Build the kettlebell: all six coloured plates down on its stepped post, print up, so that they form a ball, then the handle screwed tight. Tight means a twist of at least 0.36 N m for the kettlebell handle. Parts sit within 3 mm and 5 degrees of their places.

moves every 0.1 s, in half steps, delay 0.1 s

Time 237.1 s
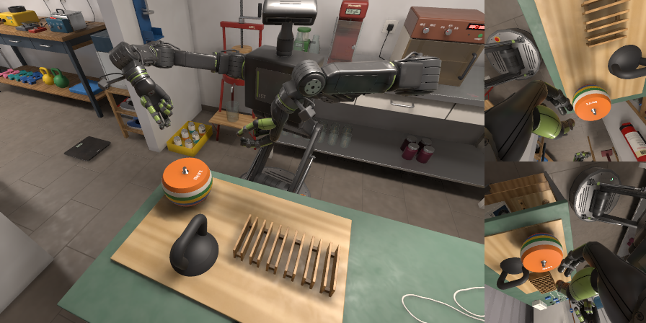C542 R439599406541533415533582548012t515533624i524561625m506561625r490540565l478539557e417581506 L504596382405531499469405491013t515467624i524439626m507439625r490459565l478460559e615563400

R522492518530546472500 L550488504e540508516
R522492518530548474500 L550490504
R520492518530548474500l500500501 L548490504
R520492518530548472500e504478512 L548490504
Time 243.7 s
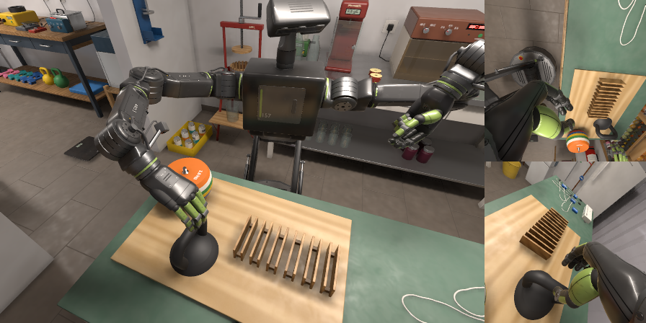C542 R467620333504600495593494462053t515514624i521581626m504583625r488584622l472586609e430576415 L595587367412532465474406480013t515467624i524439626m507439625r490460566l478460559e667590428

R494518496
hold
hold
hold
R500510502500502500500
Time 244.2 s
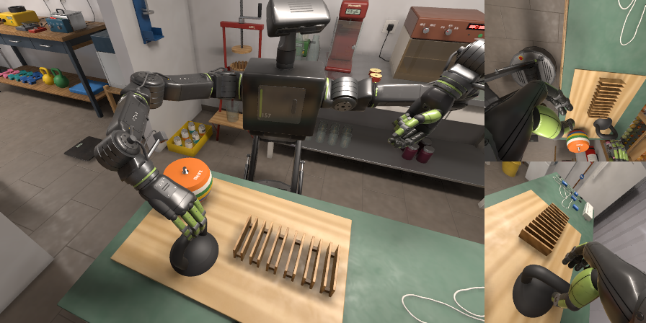C542 R466622332504600495593494462057t514511624i521582626m504583625r488584622l472586609e430577415 L596587367412532465474406480013t515467624i524439626m507439625r490460566l478460559e667590428

R500524502
R500536502500502500500
R500540502
R500542502
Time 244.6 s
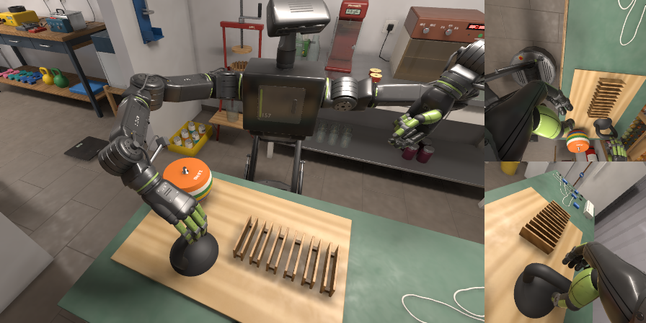C542 R467628332504600495592495461057t514511624i521582626m504583625r488584622l472586609e429580415 L596587367412532465474406480013t515467624i524439626m507439625r490460566l478460559e667590428

R500540500
R500532500
R500522502
R500510502
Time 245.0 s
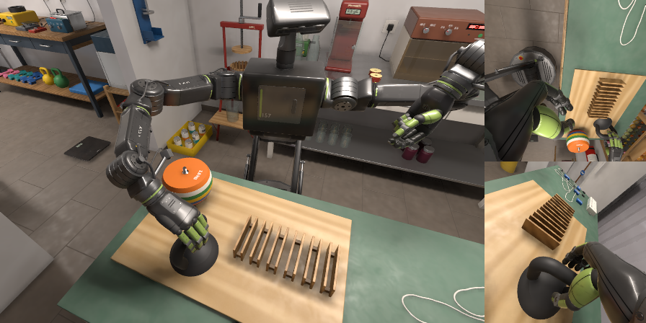C542 R467637332504600495592495461057t514511624i521582626m504583625r488584622l472586609e429584414 L596587367412532465474406480013t515467624i524439626m507439625r490460566l478460559e667589428

R500502502
hold
hold
Rt501505500i500495500m500495500r500495500l500494500
hold
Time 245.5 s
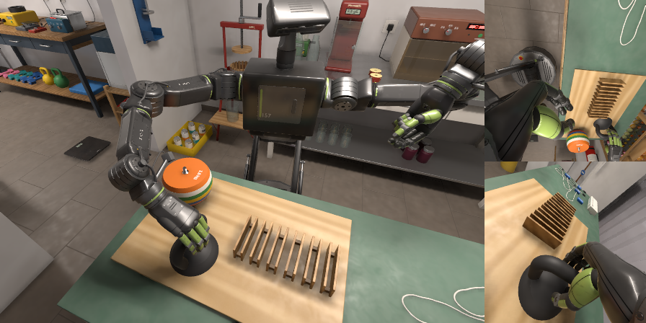C542 R467638332504600495592495461057t514511624i521582626m504583625r488584622l472585609e429584414 L596587367412532465474406480013t515467624i524439626m507439625r490460566l478460559e667590428

Rt500505500i500495500m500495500r500495500l500494500
Rt500504500i500495500m500495500r500495500l500494500
Rt500504500i500494500m500495500r500495500l500494500
Rt500504500i500494500m500495500r500495500l500494500
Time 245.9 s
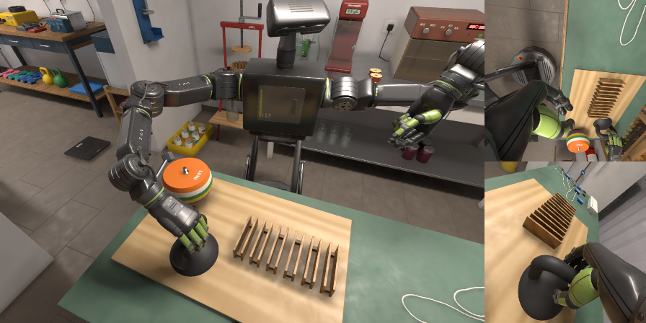C542 R467638332504600495592494461043t515517624i521575626m504575625r488576622l472576609e429584414 L596587367412532465474406480013t515467624i524439626m507439625r490460566l478460559e667590428

Rt500504500i500494500m500495500r500495500l500494500
Rt500504500i500494500m500495500r500495500l501495500
Rt500504500i500494500m500495500r500495500l501495500
Rt500504500i500494500m500495500r500495500l500495500
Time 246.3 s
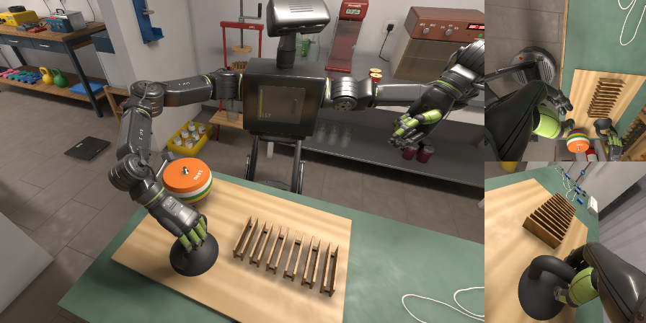C542 R467638332504600495592494461031t515522624i521567626m504569625r488570622l472569609e429584414 L596587367412532465474406480013t515467624i524439626m507439625r490460566l478460559e667590428

Rt500504500i500494500m500495500r500495500l500495500
Rt500504500i500494500m500495500r500495500l500501500
Rt500504500i500494500m500495500r500495500
Rt500504500i500493500m500495500r500495500
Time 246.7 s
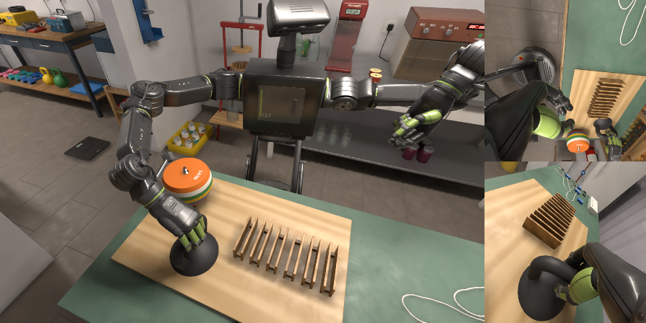C542 R467638332504600495592495461019t515527624i521560626m504563625r488564622l472567609e429584414 L596587367412532465474406480013t515467624i524439626m507439625r490460566l478460559e667590428

Rt500505500i500498499m500495500r500495500
Rt500505500m500495500r500495500
Rt500505500i500499499m500495500r500495500
Rt500504500m500495500r500494500
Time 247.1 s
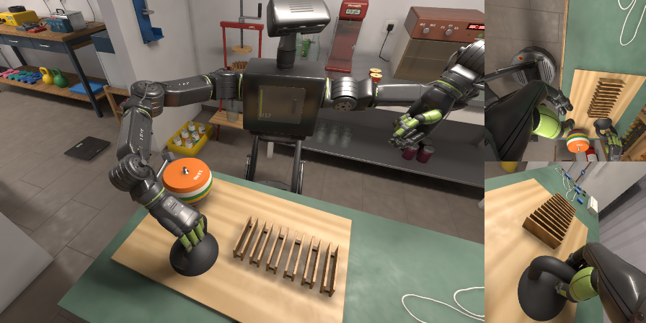C542 R467638332504600495592495461010t515533624i521558625m504556625r488558622l473568609e429584414 L596587367412532465474406480013t515467624i524439626m507439625r490460566l478460559e667590428

Rt500504500m500495500r500500499
Rt500505498i500496498m500499499r500497499
Rt502519493i500488496m500496497r500495498l500499500
Rt503530485i499482492m501493495r501494498l500498500
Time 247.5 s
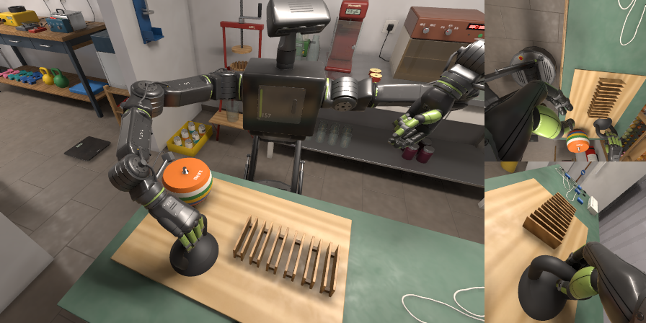C542 R467638332504600495592495461004t516536624i521557625m504552625r487557622l472568609e429584414 L596587367412532465474406480013t515467624i524439626m507439625r490460566l478460559e667590428

R498494502t504532484i499481492m501492496r501493497
R498482502r501493497l500498500
R500466504l500497500
R502442502i492485493m500496498
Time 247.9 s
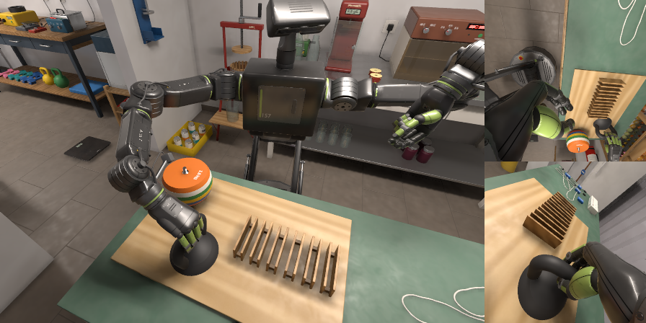C542 R466638332503600496592495461000t517538623i528553624m505549623r488555622l473568609e429583414 L595587367412532465474406480013t515467624i524439626m507439625r490460566l478460559e667590428

R502424504
R502404504e514456502
R500398504t502528486i499481492l500497499e518456500
R500398502e522460496
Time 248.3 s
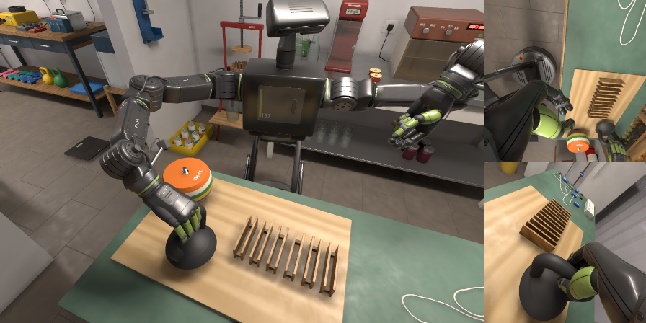C542 R467622332504600495592494461000t517541622i519556624m504549623r488553621l472565609e431576415 L595587367412532465474406480013t515467624i524439626m507439625r490460566l478460559e667590428

R498406506e520464498
R496412524e504464514
R490428546500496502500e486470532
R484450570500494502500e464480554
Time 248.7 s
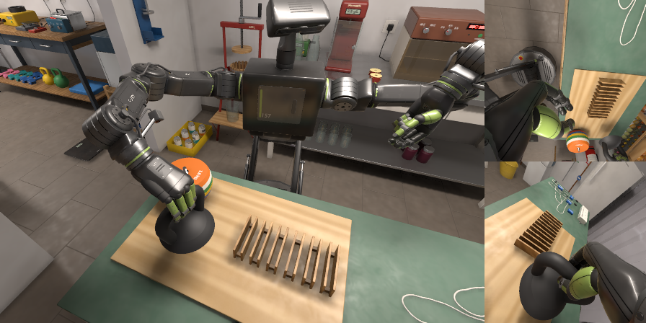C542 R466605335504600495592494461000t516540622i516556624m504548623r488551620l472563608e431568418 L596587367412532465474406480013t515467624i524439626m507439625r490460566l478460559e667590428

R482472582498494500500e450488566
R480486588498494500500e448496570
R480490586500494500500t502528486i503479491m500498499e454502570
R482492586500494500500e458508568
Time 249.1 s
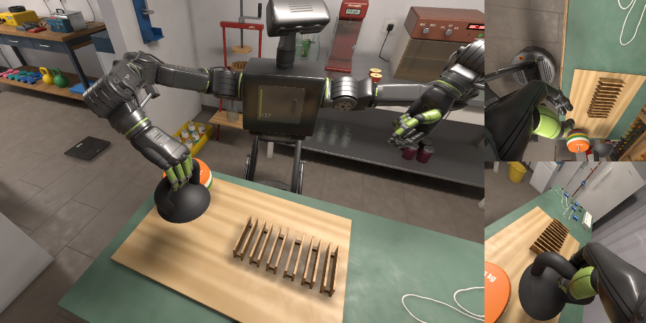C542 R462601352503600494594495466000t516540622i517556624m504548623r488552621l472563608e420568433 L595587367412532465474406480013t515467624i524439626m507439625r490460566l478460559e667590428

R484492588500492500500e462512568
R484492588500492500500e466514568
R484492584500494500500i499481492e470518564
R484492572500496500500e476518556
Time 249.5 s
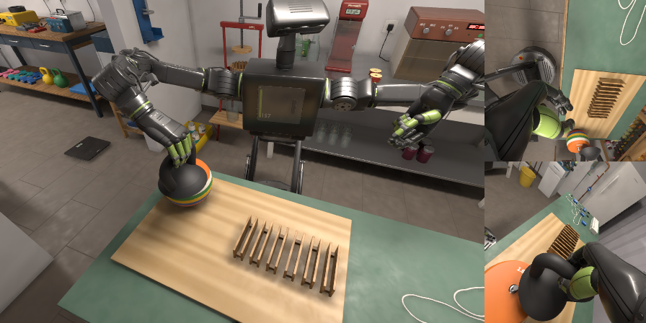C542 R458602370504600494595495471000t516540622i521556624m504549623r488553621l473564609e412571449 L595587367412532465474406480013t515467624i524439626m507439625r490460566l478460559e667590428

R488492560502496500500e482518546
R492492546502496500500e488514532
R496490532500496500500i501480491e492510524
R498490516e496504512
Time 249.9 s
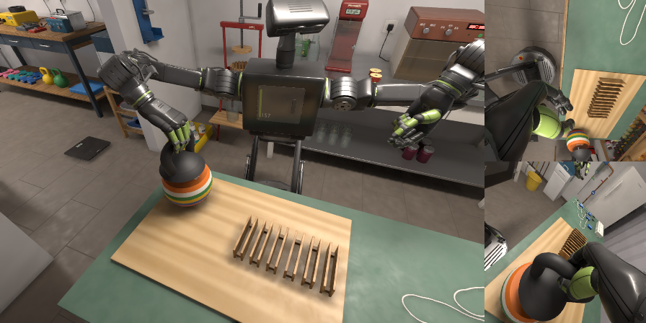C542 R456602382504600495596495473000t516540622i519556624m504549623r488553621l472564609e408575456 L595587367412532465474406480013t515467624i524439626m507439625r490460566l478460559e667589428

Re500498504
Rt502527486i503479491
R502490502
hold
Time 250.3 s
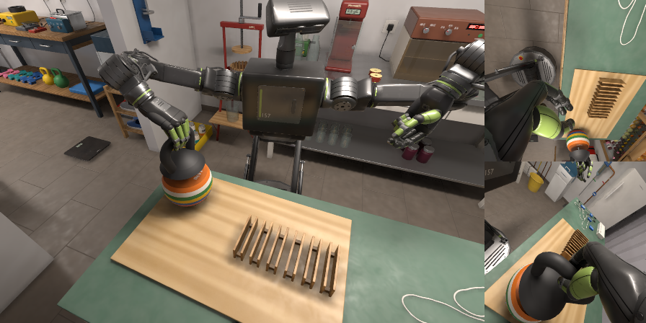C542 R455602383504600495596495474000t516540622i520556624m504549623r488553621l472564609e408575457 L595587367412532465474406480013t515467624i524439626m507439625r490460566l478460559e667590428

Ri498483492m500498499
hold
R504488504
hold
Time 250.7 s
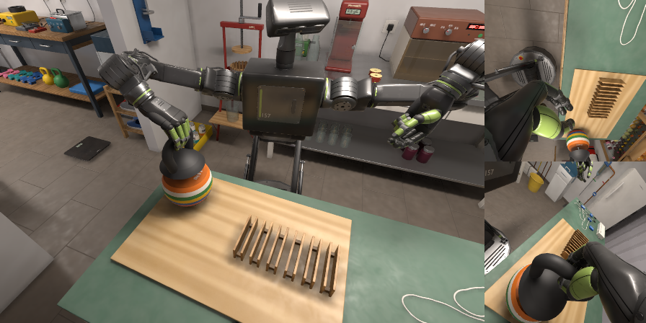C542 R455602383504600495596495474000t516540622i520555624m504549623r488553621l473564609e408575457 L595587367412532465474406480013t515467624i524439626m507439625r490460566l478460559e667590428

hold
hold
R500492500
R502496500
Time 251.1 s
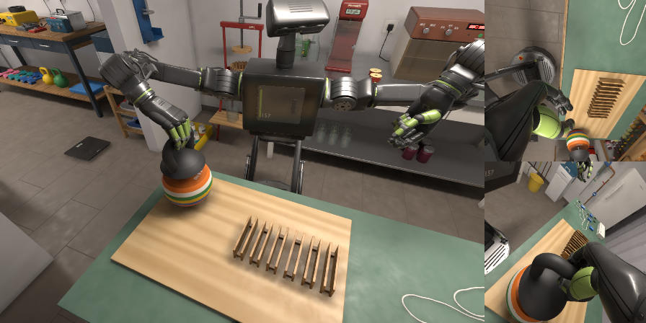C542 R456602383504600495596495474000t516540622i520555624m504549623r488553621l472564609e408575457 L595587367412532465474406480013t515467624i524439626m507439625r490460566l478460559e667590428

R502500500
R502502500
R502500500
R502500502t501527487l500498500
